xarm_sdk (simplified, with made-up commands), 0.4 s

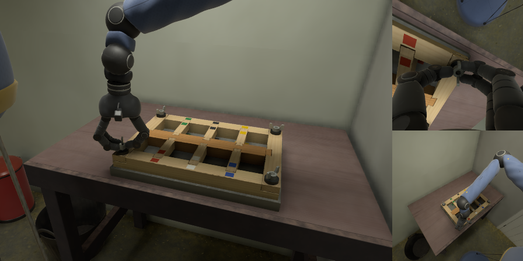R 501 -169 88, 3 7 -100, -24 97 6, 10, tips 0 -19 158, 15 13 158, -15 14 160. Base. Camera -166 -458 499, 89 9 -45, 12 -99 3
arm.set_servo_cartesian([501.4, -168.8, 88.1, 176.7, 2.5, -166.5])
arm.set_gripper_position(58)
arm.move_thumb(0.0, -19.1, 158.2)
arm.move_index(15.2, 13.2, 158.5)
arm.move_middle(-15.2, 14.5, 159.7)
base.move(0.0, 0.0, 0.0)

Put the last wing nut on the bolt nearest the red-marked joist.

arm.set_servo_cartesian([500.9, -167.9, 85.9, 176.1, -0.8, -212.6])
arm.set_gripper_position(0)
arm.move_thumb(0.0, -13.0, 156.1)
arm.move_index(15.2, 8.2, 156.7)
arm.move_middle(-15.2, 7.7, 157.1)
